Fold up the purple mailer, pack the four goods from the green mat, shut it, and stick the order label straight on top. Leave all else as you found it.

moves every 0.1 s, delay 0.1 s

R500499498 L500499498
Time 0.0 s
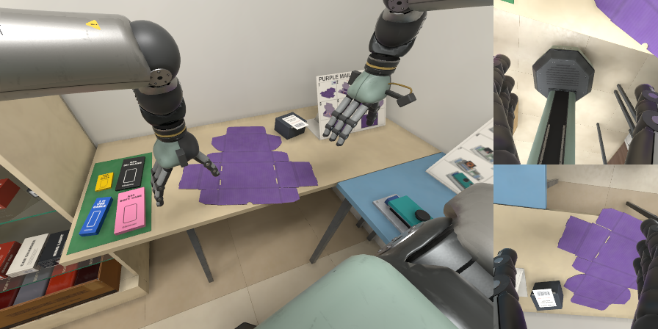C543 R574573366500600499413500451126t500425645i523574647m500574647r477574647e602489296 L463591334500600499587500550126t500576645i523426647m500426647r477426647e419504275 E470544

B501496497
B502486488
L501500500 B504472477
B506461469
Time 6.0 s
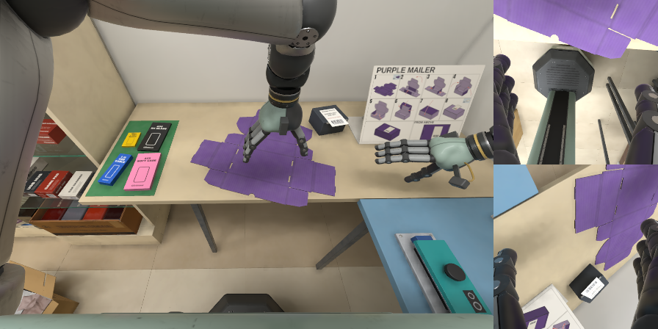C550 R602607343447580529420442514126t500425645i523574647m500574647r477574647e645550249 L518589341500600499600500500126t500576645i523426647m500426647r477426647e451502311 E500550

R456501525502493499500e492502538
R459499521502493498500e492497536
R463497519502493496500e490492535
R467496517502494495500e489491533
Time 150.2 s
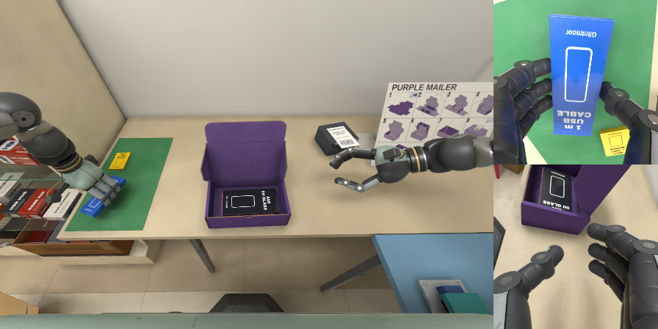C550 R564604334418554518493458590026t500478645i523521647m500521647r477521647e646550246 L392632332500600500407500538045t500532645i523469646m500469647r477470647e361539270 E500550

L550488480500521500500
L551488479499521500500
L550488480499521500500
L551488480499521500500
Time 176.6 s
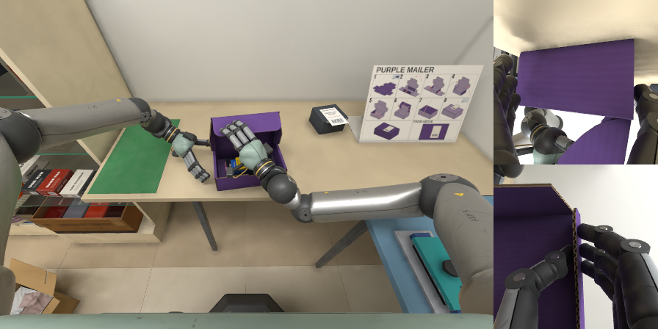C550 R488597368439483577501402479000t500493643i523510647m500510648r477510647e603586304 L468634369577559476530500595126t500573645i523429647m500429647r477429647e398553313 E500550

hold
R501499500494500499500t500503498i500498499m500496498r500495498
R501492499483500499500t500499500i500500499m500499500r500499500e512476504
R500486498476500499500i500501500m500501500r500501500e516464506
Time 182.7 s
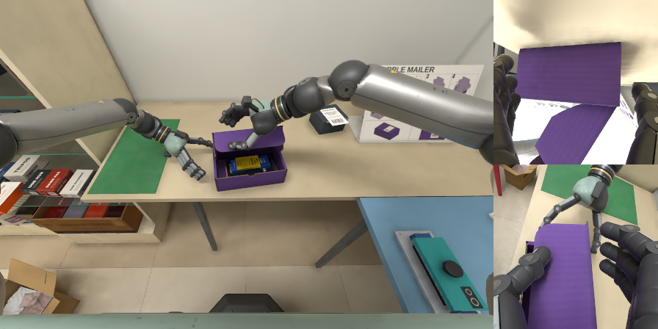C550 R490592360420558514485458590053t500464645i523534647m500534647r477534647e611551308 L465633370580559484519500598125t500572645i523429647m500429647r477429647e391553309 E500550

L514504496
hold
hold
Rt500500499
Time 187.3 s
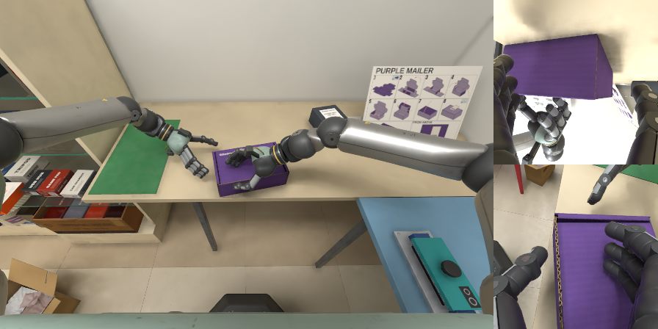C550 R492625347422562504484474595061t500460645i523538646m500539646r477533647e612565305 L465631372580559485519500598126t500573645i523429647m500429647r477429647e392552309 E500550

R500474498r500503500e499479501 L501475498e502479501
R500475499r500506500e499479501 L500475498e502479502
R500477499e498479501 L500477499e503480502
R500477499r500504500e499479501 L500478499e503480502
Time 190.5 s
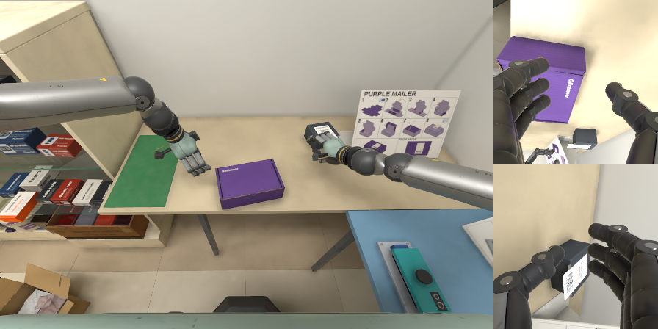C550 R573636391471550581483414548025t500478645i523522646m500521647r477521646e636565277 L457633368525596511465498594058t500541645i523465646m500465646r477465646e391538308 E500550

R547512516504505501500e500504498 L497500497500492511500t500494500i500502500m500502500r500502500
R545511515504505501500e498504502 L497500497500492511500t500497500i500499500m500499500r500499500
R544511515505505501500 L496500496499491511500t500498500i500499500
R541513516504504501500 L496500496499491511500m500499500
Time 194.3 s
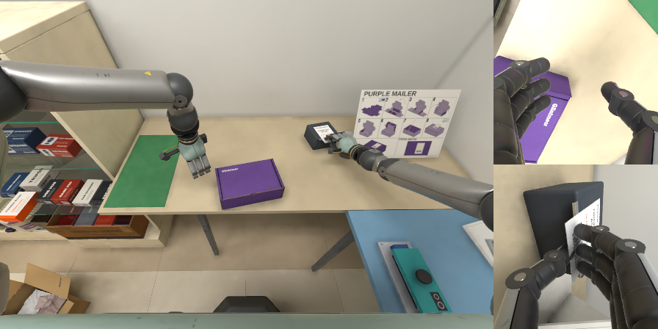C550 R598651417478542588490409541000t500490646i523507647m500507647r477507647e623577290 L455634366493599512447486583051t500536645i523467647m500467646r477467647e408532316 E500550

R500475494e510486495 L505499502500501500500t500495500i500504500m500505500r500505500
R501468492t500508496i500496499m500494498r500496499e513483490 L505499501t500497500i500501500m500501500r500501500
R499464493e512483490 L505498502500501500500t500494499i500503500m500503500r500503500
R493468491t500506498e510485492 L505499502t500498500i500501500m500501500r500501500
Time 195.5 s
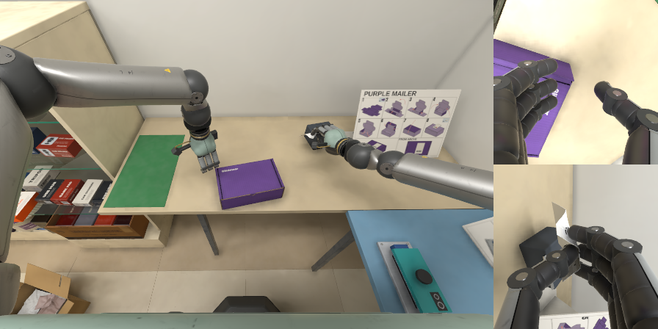C550 R567628398479542589490409540000t500494644i523502645m500507647r477502645e632568282 L463633371492599512449486585039t500530645i523472647m500472646r477473647e416533320 E500550

R450497473501500500500e489508513 L505499502500501499500
R451498472502500500500e487512514 L505499502
R452499470502500500500e485515514 L504500502500501500500
R453500468502500500500e483516515 L505500502
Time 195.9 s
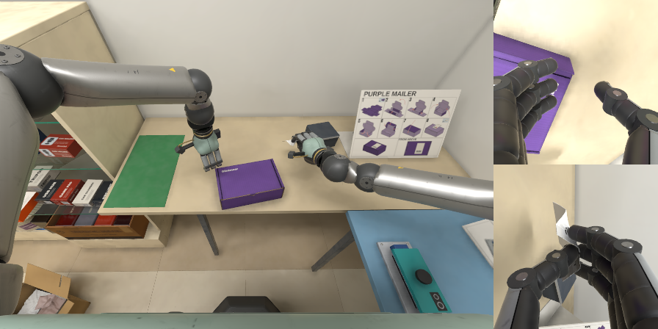C550 R543628385479540590491408539000t500494644i523502645m500507647r477502645e627572288 L466634373493599512450486586039t500530645i523472647m500472646r477472647e419533320 E500550

R453500466503500501500e478519518 L505499503
R454502466503500501500 L505499502
R454502466503500501500 L505499503500501500500
R457503470503500500500 L505499503
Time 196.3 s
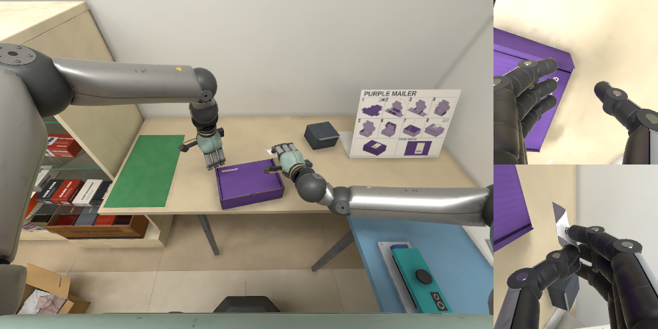C550 R526628372479537591492407536000t500494644i523502645m500507647r477502645e615582296 L468633374493599512451486586039t500530645i523472647m500472646r477472647e422534321 E500550

R461505476e454525523 L505499502
R469507484502501500500i500499500m500491497r500499500e459520518 L505499502
R478509490e470516510 L505500502500501500500
R489512492e483513502 L506500502
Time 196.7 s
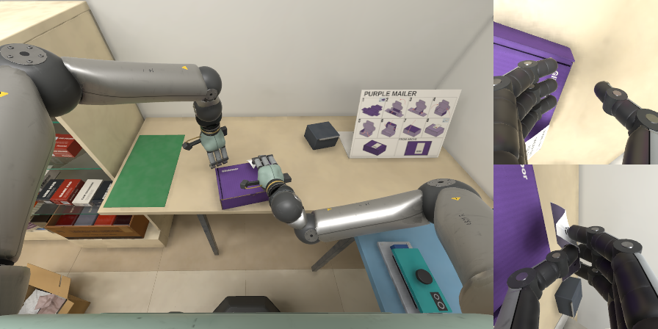C550 R510632363479534591492406534000t500494644i523501645m500507647r477501645e599591303 L471634376493599512452486587039t500530645i523472647m500472646r477472647e425534322 E500550

R498514492e493510498 L506499502
R502515491500500500500 L506498502501501500500
R502515491499500500500m500490496e502512491 L506499503
R501516492e503515487 L505499503
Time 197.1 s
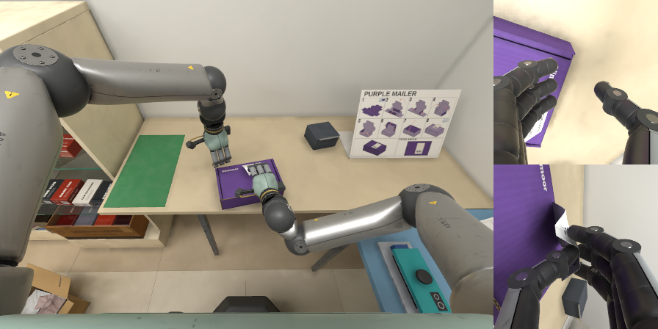C550 R509637360479535591492406534000t500494644i523501645m500507648r477501645e597596301 L473633377493599512453486587039t500530645i523472647m500472646r477472647e427534323 E500550

R501515494e502512490 L505499502500501500500
R500508496500500500500e501505495
R500502498
hold
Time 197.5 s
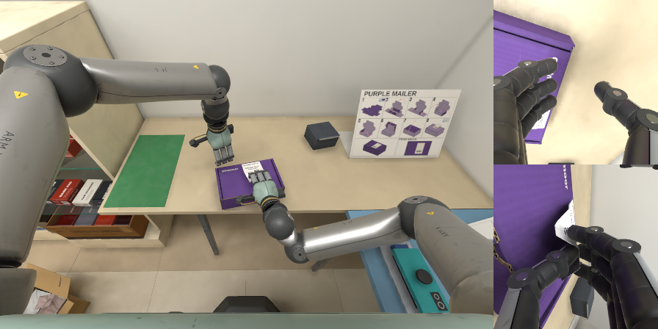C550 R510643358479535591492406534000t500493644i523501645m500507647r477501645e597600298 L475634378493599512454486588039t500530645i523472647m500472646r477472647e429534323 E500550

hold
hold
hold
hold
R500499498
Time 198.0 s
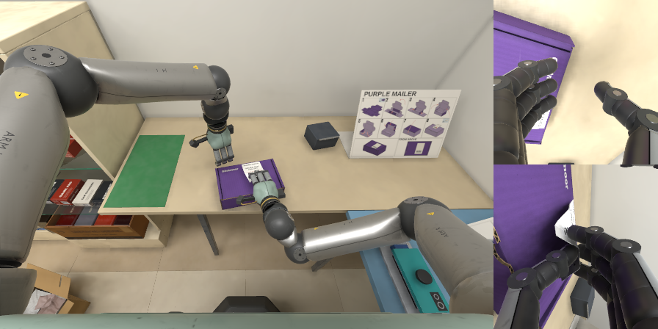C550 R510643358479535591492406535000t500493644i523501645m500507647r477501645e598600298 L475634378493599513454486587039t500530645i523472647m500472646r477472647e429535323 E500550

hold
hold
hold
R500499496 L518500504500505500500
R500499494e502506494 L536502509500511500500
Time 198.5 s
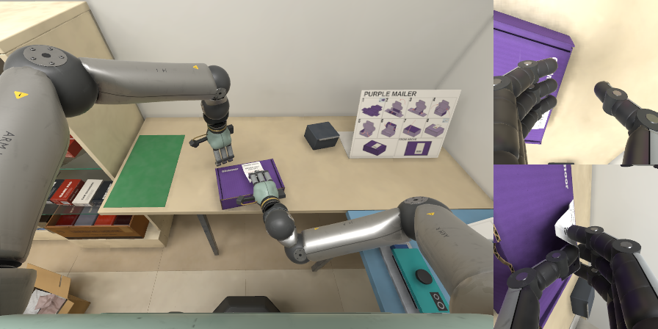C550 R510643358479535591492406534000t500493644i523501645m500507647r477501645e598600297 L475634379493599513454486588039t500530645i523472647m500472646r477472647e432535323 E500550

R501499493e502509491 L544504510500514500500
R502499493e502507492 L542505510500513500500
R500499494e502506493 L539507507500511500500
R499499496e502506493 L535510505500508500500
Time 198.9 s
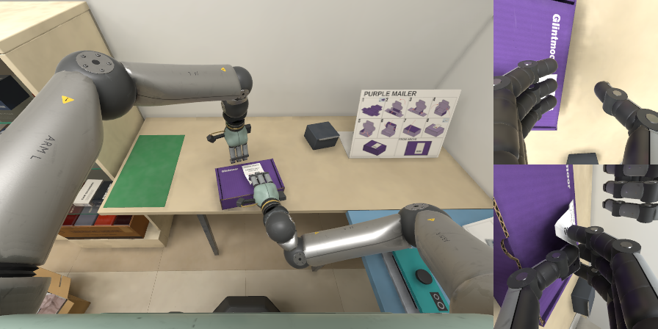C550 R510643356479535591492407535000t500493644i523501645m500507647r477501645e598603294 L494636384496599513472487595039t500530645i523472647m500472646r477472647e451539324 E500550

Re502506493 L526516501501504500500
R499499498 L520520498
L511520497
R499499499 L504517498
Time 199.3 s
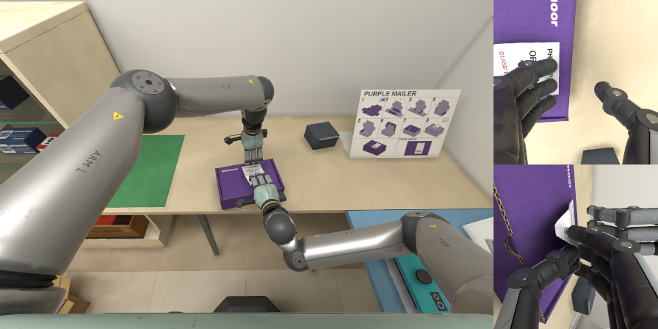C550 R510643355479535591492406535000t500493644i523501645m500507647r477501645e599605292 L505643384496599513478486596039t500530645i523472647m500472646r477472647e461546323 E500550

Rt500505498m500489495 L501517498
L500515497
L498511498i500499500m500499500
R499499499t500508497i500499500m500491496r500499500 L498510499m500498501
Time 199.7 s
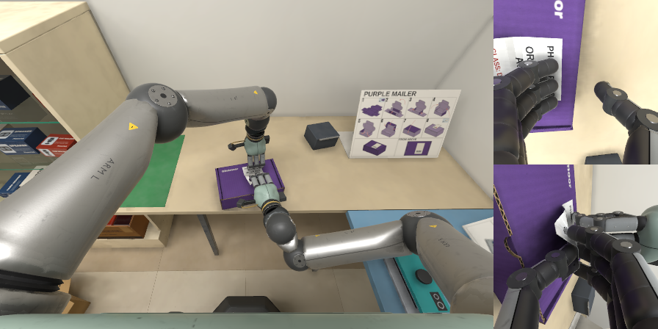C550 R510643356479535591492406534000t500492645i523501645m500506647r477501645e599605292 L506648384497599513477486596037t500530645i523474645m500474645r477474645e463549323 E500550

Li500497502m500497502
Li500496502m500496502r500497502
R499499499499500500500t500506498m500493497 Li500495502
R499498500496500499500t500502499m500497499 Lm500495502r500496502
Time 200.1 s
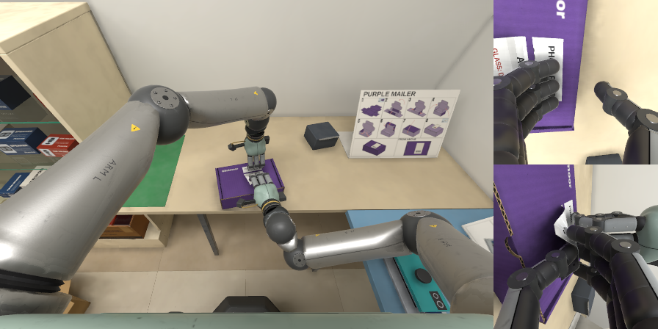C550 R510643356479535591492407535000t500492645i523500645m500506647r477500645e599605293 L506648385497599513477487597037t500530645i523475645m500475645r477474645e463549323 E500550

R498498501493500498500t500499500i500501500m500500499r500501500 L498510499i500494502m500494502
R498498501492500498500m500501500 Li500494503m500494503r500495503
R498498501492500498500t500498500i500502500r500502500 Li500493503
R498499502491500498500t500498500i500502500m500501500r500502500 Lm500493503
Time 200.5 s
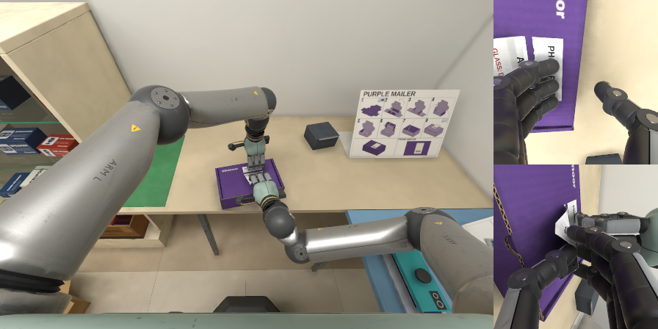C550 R510643357480545587490411544000t500492645i523501645m500507648r477501645e601602294 L506648385497599513477487597038t500530645i523474646m500474646r477474646e463549323 E500550

R497500502490500498500t500496500i500504500m500503500r500504500 Lr500495502
R497500501489500498500t500492500i500509501m500506500r500509501e510513478 Li500492502m500493502r500495502
R497500500488499498500t500488499i500513501m500508499r500512501 Lm500492502r500495502
R497501498489499497500t500488499i500511501m500507499r500511501 Lr500495502
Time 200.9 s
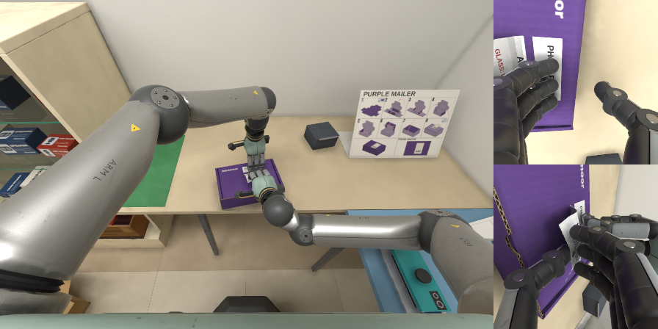C550 R509643358482558579488419557006t500487645i523506646m500511647r477507646e605607286 L506648385497599513477487597038t500530645i523474646m500473646r477473646e463549323 E500550

R499501496491499497500t500490499i500508501 Li500491502r500495502
R501502495492500498500t500493499 Lm500492502
R503503493495500499500r500502500 Lm500492502r500495502
R500500489t500499499 Lm500492502r500495502
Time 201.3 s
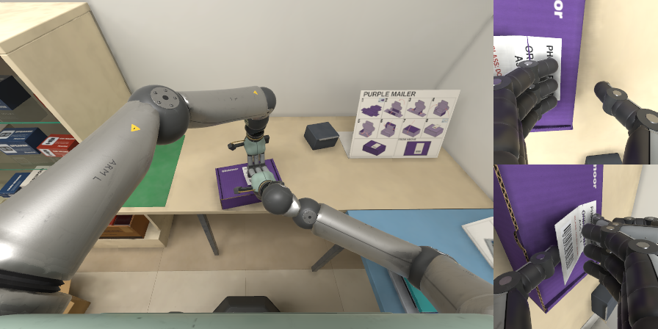C550 R510644356484568571486427567023t500476645i523516647m500517647r477515646e599619273 L506648385497599513477487597039t500530645i523472646m500472647r477472647e463549323 E500550

R499497487503499500500t500502500e517482515
R499497489506500501500t500505501e525466532
R500498491506500502500t500506501e520459538
R503500492505500501500e512464531
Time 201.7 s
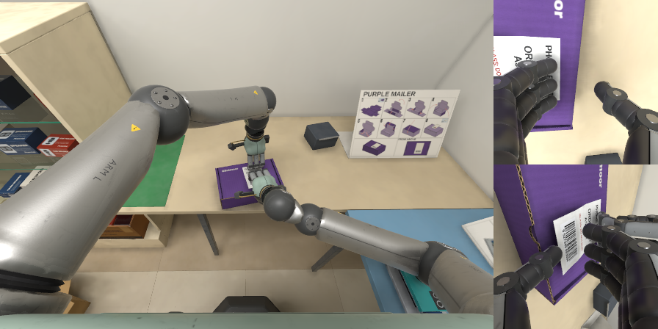C550 R510642352483564575486423563021t500478645i523516647m500517647r477516646e607606285 L506648385497599513477487596039t500530645i523472646m500472647r477472647e463549323 E500550

R504501496e506480516
Re501497502 Li500492503m500492502
hold
R499500499
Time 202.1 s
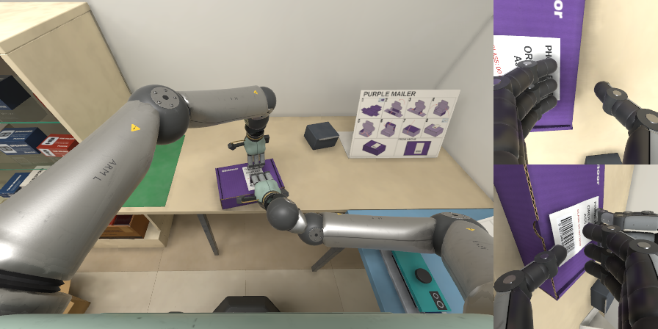C550 R512643350482562577486421560018t500481645i523516647m500517647r477516646e608601289 L506648385497599513477487596040t500530645i523472647m500472647r477472647e463549323 E500550

Li500492502
hold
L498512497501501500500r500496501
hold
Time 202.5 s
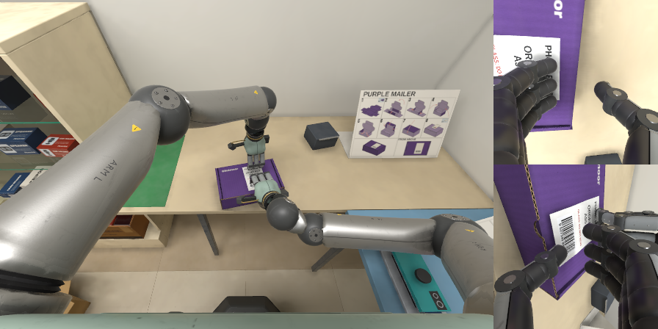C550 R512643350482562577486421560018t500482645i523516647m500517647r477516646e608601289 L506648385497599513477487596040t500530645i523472647m500472647r477472647e463549323 E500550

R498501500
R498501501
hold
hold
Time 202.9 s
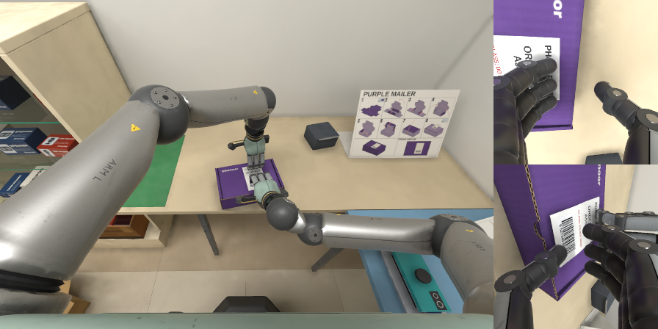C550 R511643351482562577486421560018t500482645i523516647m500517647r477516646e608601289 L506648385497599513478487597040t500530645i523472647m500472647r477472647e463549323 E500550

R500502493502500501500e497485517
R503505487504500501500e492473532 Lm500493501
R507505486505500501500e484475533
R508506486505500501500e478489524
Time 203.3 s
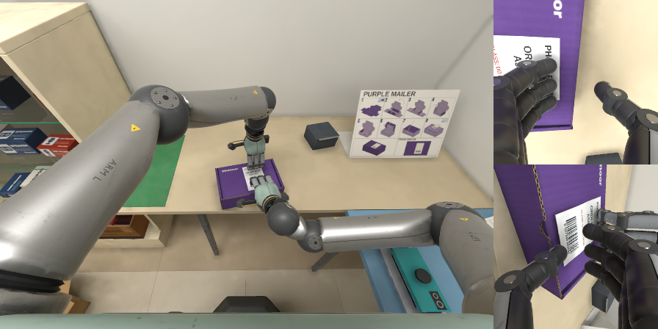C550 R512644347481558579487419557018t500482645i523516647m500517647r477516646e605593299 L506648385497599513478487597040t500530645i523472647m500472647r477472647e463549323 E500550

R509507486505501501500e478503513 Lr500496501
R511515487506501501500e489522490
R514524488508501500500e504534470
R513531494507501500500e511529466 L500511490
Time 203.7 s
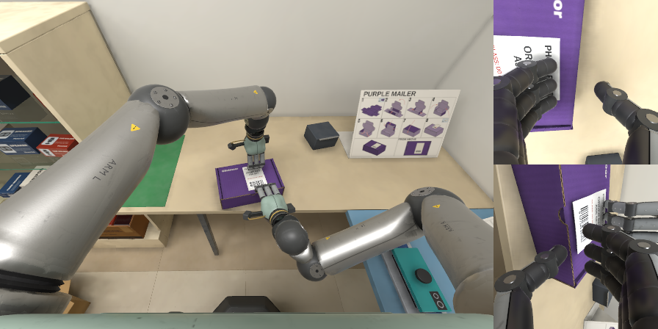C550 R517649341480551584489414550018t500482645i523516647m500517647r477516646e602600296 L506648385497599513478487597040t500530645i523472646m500472646r477472647e463549323 E500550

R510532502505500501500e512519471 L502510481
R504525508503500501500e509512480 L504509475
R499515510e503505491 L505508473m500492502r500494501
R498507507 L505508472i500488502
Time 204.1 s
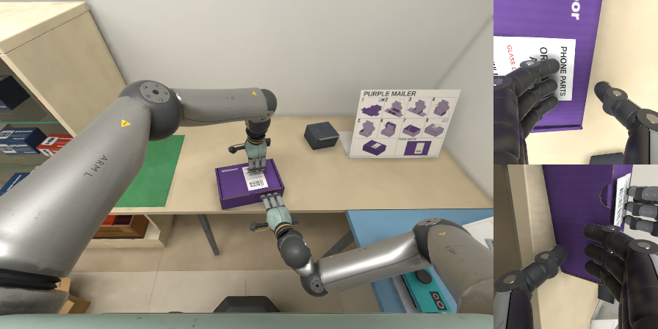C550 R521661343481545587490411544018t500482645i523516647m500517647r477516646e605606286 L507648379497599513478486597039t500530645i523475646m500473646r477474646e458546324 E500550

L505507473r500493501
R499500500 L504507473i500487502m500491502
L504507474
L503506475i500488502m500491502
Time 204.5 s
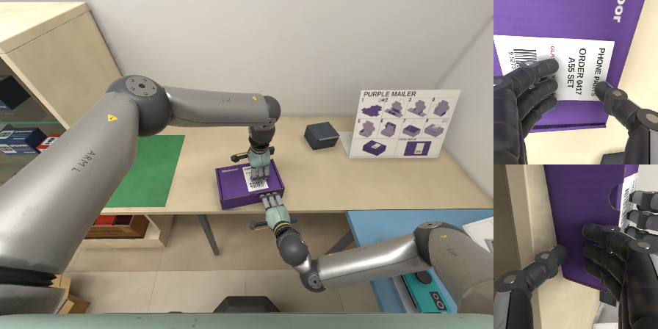C550 R520662344481545587490411544017t500482645i523516646m500516646r477516646e605606286 L510648369497599514478486597040t500530645i523472646m500472646r477471646e455545324 E500550

L503505476
L500497486r500496501
Ri500501500 L495488498i500491502r500498501e495490500
L489485518i500498501m500499500r500503500e498488499
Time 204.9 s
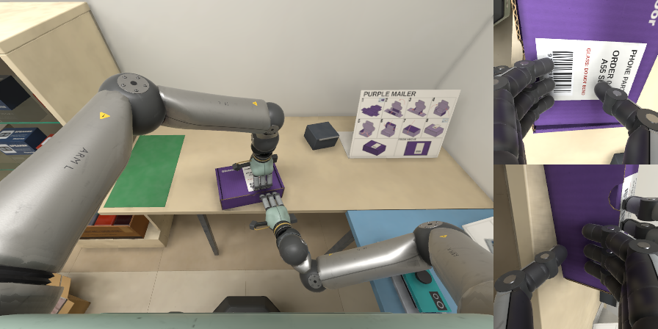C550 R520662344480545587490411544017t500482645i523516646m500516646r477516646e605606286 L510647362497599513478486597046t500530645i523464648m500465648r477467647e452543324 E500550

L484489534i500507499m500506499r500504499
L482496542i500509498m500507498r500504499
L481499543i500508498
L486504532m500503499
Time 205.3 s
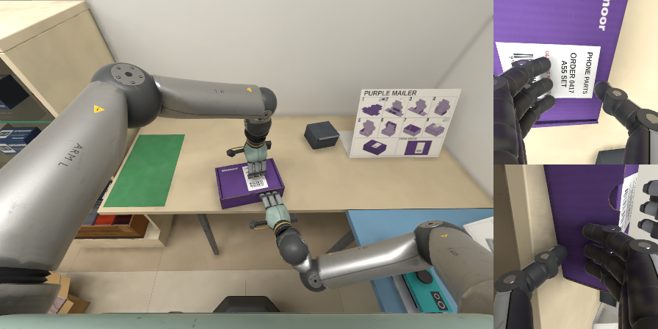C550 R520661344481545587490411544017t500482645i523516646m500516646r477516646e605606286 L504643377497599513478486597042t500530645i523469647m500470647r477471647e455542324 E500550

L493509517r500501500
L497512505
L499513498
L501508490
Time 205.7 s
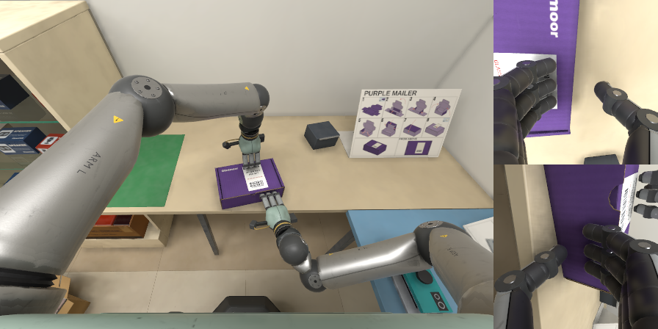C550 R520661344481545587490411544017t500482645i523517646m500516646r477516646e605606286 L501647384497599513478486597040t500530645i523472646m500472646r477472646e457546324 E500550

L503507482
L504506477
L504505474i500495502m500495502r500495502
L504505473i500493502r500493502
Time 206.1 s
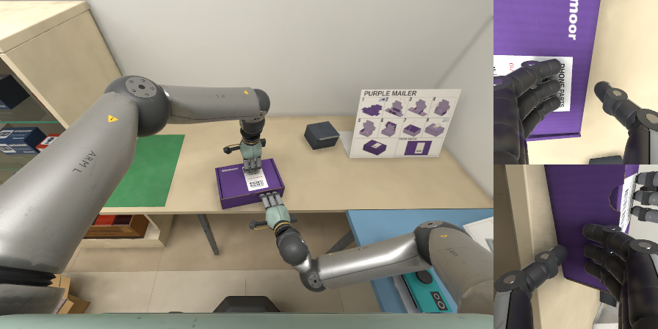C550 R520662344481545587490411544017t500482645i523517646m500516646r477516646e605606286 L503648378497599514478486596036t500530645i523477645m500476645r477477645e453545324 E500550

L504505474i500492502m500493502r500492502
L504505475i500492502m500493502r500492502
L505505474i500491503m500492503r500491502
L505506475m500492503
